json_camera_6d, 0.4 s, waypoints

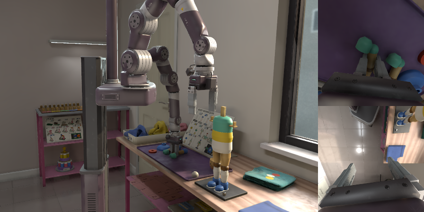R 156 12 1025, -1 99 15, 78 -8 62, 94. L 101 309 1849, 0 99 16, -73 -11 67, 24. Base. Camera 606, 1 -99 -15
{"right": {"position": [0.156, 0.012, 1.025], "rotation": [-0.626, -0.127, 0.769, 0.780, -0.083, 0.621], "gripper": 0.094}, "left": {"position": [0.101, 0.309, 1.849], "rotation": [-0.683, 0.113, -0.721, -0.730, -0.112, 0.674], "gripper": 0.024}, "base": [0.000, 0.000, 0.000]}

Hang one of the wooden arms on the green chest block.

{"right": {"position": [0.166, 0.003, 1.079], "rotation": [-0.683, -0.159, 0.713, 0.730, -0.139, 0.669], "gripper": 0.054}, "left": {"position": [0.106, 0.263, 1.832], "rotation": [-0.661, 0.097, -0.744, -0.750, -0.113, 0.651], "gripper": 0.000}, "base": [0.000, 0.000, 0.000]}
